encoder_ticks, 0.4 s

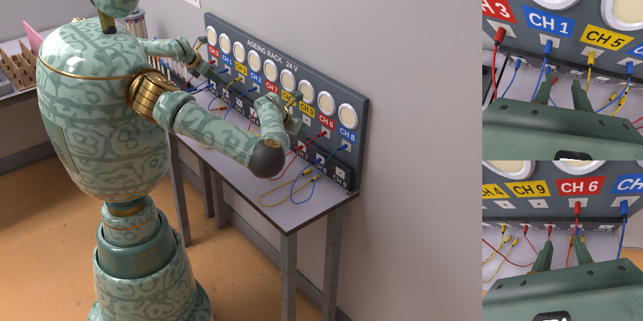R joints 59 66 -72 123 56 -67 71, 500 -262 177, 62 16 -77, 24 -97 0, 39. L joints 48 51 -58 120 52 -90 88, 519 237 163, 64 0 -77, 0 -100 0, 37. Torso joints 342. Base. Camera -422 -1339 1149, 44 67 -60, 81 -58 -5
2722,2797,1231,3450,2688,1290,2852,39,2590,2630,1383,3409,2645,1029,3049,37,342,0,0,2048

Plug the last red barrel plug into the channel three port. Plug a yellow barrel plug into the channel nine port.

2676,2851,1181,3315,2652,1553,2635,39,2519,2583,1346,3309,2495,1152,3025,37,343,0,0,2048
